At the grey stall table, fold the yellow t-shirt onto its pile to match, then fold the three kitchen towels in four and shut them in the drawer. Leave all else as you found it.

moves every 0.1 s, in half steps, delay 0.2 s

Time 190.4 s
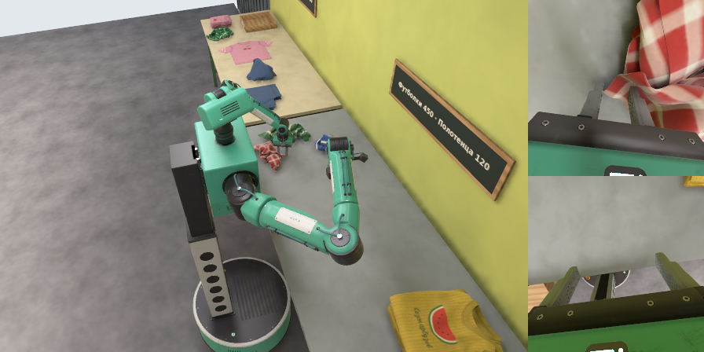C543 R556770511509600502524500403110e544735420 L504878698496600501401496517036e432764702

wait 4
L498500498
L498502498
L500504498
L500502498
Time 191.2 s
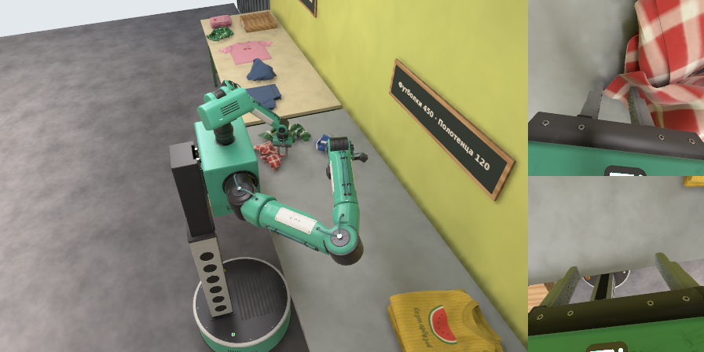C543 R556770511509600502524500403110e544735420 L504878698497600501401497517036e432764702

L498502498
L498502500
L498502500
L498502498
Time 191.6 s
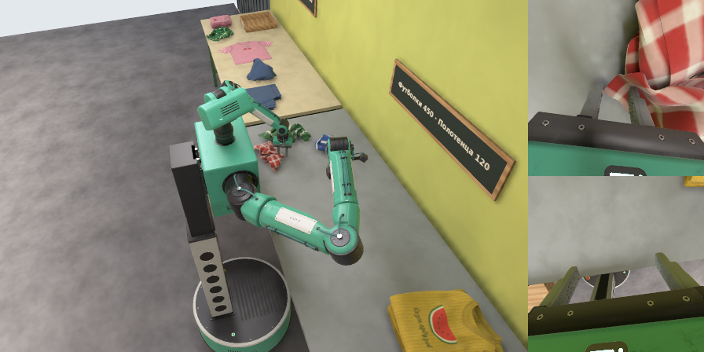C543 R556770511509600502524500403110e544735420 L504879697497600501401497517036e433765702

L498502498500500500495
L498502498
L496502498500500500496
L494502498
